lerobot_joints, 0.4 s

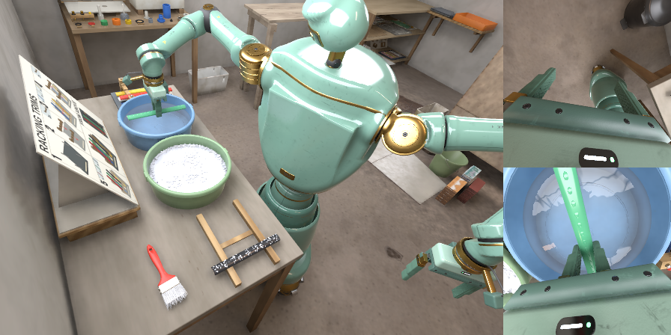R joints 86 115 -89 122 -117 90 1, 268 -532 879, 0 1 -100, -36 -93 -1, 23. L joints 42 120 -47 130 124 -76 58, 300 470 936, 1 0 -100, 34 -94 0, 110. Torso joints 255. Base. Camera 818 209 1520, -63 -33 -70, -59 79 15
{"right_j1.pos": 86.0, "right_j2.pos": 115.2, "right_j3.pos": -89.3, "right_j4.pos": 121.6, "right_j5.pos": -117.5, "right_j6.pos": 89.8, "right_j7.pos": 1.1, "right_grip.pos": 21, "left_j1.pos": 41.5, "left_j2.pos": 120.0, "left_j3.pos": -46.7, "left_j4.pos": 129.6, "left_j5.pos": 124.2, "left_j6.pos": -75.6, "left_j7.pos": 58.5, "left_grip.pos": 100, "t1.pos": 254.7, "forward.pos": 0.0, "left.pos": 0.0, "turn_left.pos": 0.0}

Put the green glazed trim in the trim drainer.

{"right_j1.pos": 85.5, "right_j2.pos": 115.9, "right_j3.pos": -86.3, "right_j4.pos": 121.9, "right_j5.pos": -116.9, "right_j6.pos": 92.5, "right_j7.pos": -0.4, "right_grip.pos": 0, "left_j1.pos": 41.5, "left_j2.pos": 120.0, "left_j3.pos": -46.7, "left_j4.pos": 129.6, "left_j5.pos": 124.2, "left_j6.pos": -75.5, "left_j7.pos": 58.5, "left_grip.pos": 100, "t1.pos": 254.7, "forward.pos": 0.1, "left.pos": 0.1, "turn_left.pos": 0.0}
